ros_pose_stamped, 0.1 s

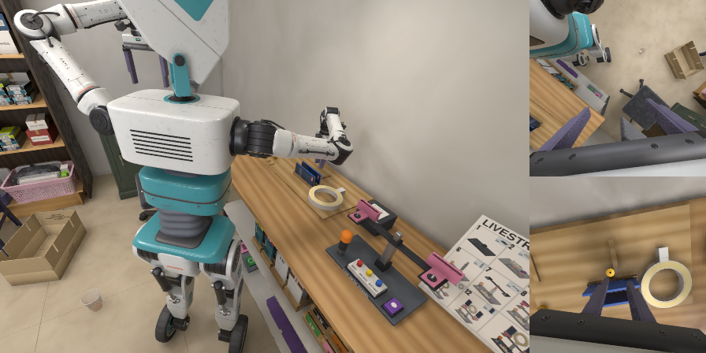R 517 -466 117, -1 1 -100, -93 -37 0, 42. L 339 282 472, 0 0 -100, 0 100 0, 128. Base. Camera -566 -356 720, 82 13 -56, 19 -98 6
right_pose: {position: {x: 0.5166, y: -0.4663, z: 0.1170}, orientation: {x: -0.828, y: 0.561, z: 0.007, w: 0.004}}
right_gripper: {position: 0.0416}
left_pose: {position: {x: 0.3389, y: 0.2816, z: 0.4722}, orientation: {x: 0.000, y: 1.000, z: 0.000, w: 0.000}}
left_gripper: {position: 0.1280}
base: {forward: 0.0000, left: 0.0000, turn_left: 0.000}

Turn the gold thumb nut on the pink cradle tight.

right_pose: {position: {x: 0.5383, y: -0.4608, z: 0.0830}, orientation: {x: -0.829, y: 0.559, z: 0.000, w: 0.005}}
left_pose: {position: {x: 0.3388, y: 0.2815, z: 0.4723}, orientation: {x: 0.000, y: 1.000, z: 0.000, w: 0.000}}
